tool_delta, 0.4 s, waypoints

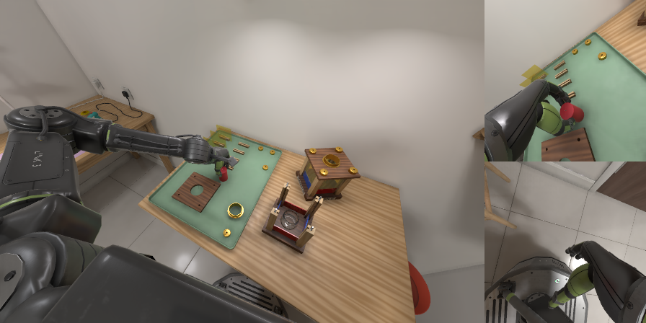R 268 980 -258, -37 77 52, 52 64 -57, 96, tips 15 -12 123, 21 106 124, 4 106 125, -13 107 122, -28 104 102. L -79 512 417, 0 100 -1, -34 -1 -94, 31, tips 15 -22 124, 24 -68 126, 6 -69 125, -10 -40 63, -21 -39 57. Base. Head 19 48. Camera 1425, 0 74 67, 100 0 0

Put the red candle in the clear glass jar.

R500500500i500500500r500500500 L501500496500500500485t501485497i499509498m500508498r500500496l500499496 B500500500
